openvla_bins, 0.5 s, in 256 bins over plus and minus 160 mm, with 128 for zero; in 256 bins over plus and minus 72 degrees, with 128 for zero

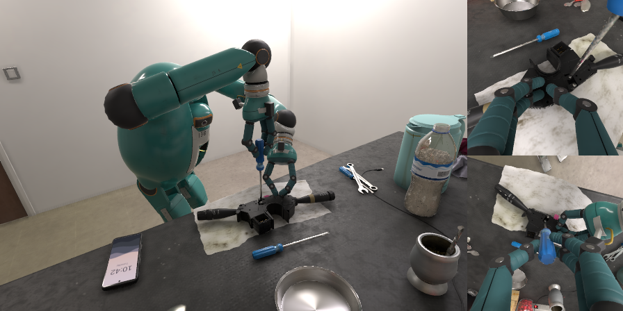R 68 -13 697, 8 90 42, 70 -35 62, 10, tips 0 -14 144, 12 14 146, -12 11 146. L 133 106 777, -13 93 -33, -96 -4 28, 2, tips 0 10 145, 12 -9 146, -12 -8 146. Camera 493, -8 -90 -42

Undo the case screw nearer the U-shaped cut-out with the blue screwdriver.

128 128 128 136 218 170 0 128 128 128 128 128 128 128 128 128 128 127 127 128 128 128 11 128 128 128 128 128 128 128 127 128
